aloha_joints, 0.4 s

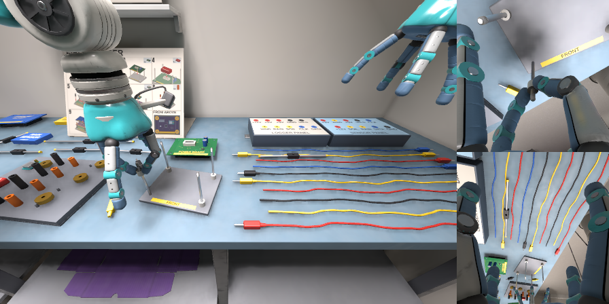R joints 80 72 -74 98 -73 81 75, 467 -302 206, -4 18 -98, -83 54 13, 126, tips 0 -73 123, 72 0 123, 0 72 123, -72 0 123. L joints 82 51 -91 116 -97 71 -1, 379 165 82, 0 0 -100, 11 -99 0, 6, tips 0 9 123, 79 0 121, 0 -10 123, -76 0 121. Torso joints 504. Base. Head 0 34. Camera 165 0 266, 82 0 -57, 0 -100 0
[1.437, 0.883, -1.592, 2.031, -1.686, 1.241, -0.011, 0.05, 0.000, 0.009, 0.123, 0.079, 0.000, 0.121, 0.000, -0.010, 0.123, -0.076, 0.000, 0.121, 1.400, 1.262, -1.297, 1.716, -1.273, 1.408, 1.313, 1.00, 0.000, -0.073, 0.123, 0.072, 0.000, 0.123, 0.000, 0.072, 0.123, -0.072, 0.000, 0.123, 0.504, 0.000, 0.000, 0.000, 0.002, 0.600]

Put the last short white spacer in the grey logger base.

[1.353, 0.830, -1.636, 1.971, -1.788, 1.188, -0.005, 0.00, 0.000, 0.001, 0.118, 0.084, 0.000, 0.118, 0.000, 0.003, 0.115, -0.075, 0.000, 0.122, 1.400, 1.262, -1.297, 1.716, -1.273, 1.408, 1.313, 1.00, 0.000, -0.073, 0.123, 0.072, 0.000, 0.123, 0.000, 0.072, 0.123, -0.072, 0.000, 0.123, 0.504, 0.000, 0.000, 0.000, 0.003, 0.600]
